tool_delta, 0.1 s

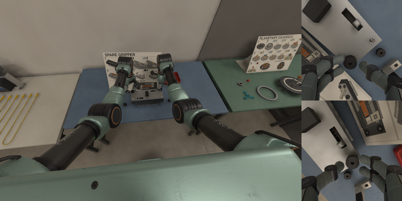R 74 622 518, 0 100 0, 38 0 93, 26, tips 0 -22 146, 12 21 147, -12 21 147. L -136 623 495, 0 100 0, -67 0 -74, 26, tips 0 22 145, 12 -21 147, -12 -21 147. Base. Camera 1530, 0 84 54, 100 0 0

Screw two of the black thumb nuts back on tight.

R499501500500500444499t500500500i500500500m500500500 L501499499500500444501t500500500i500500500m500500500 B500500500
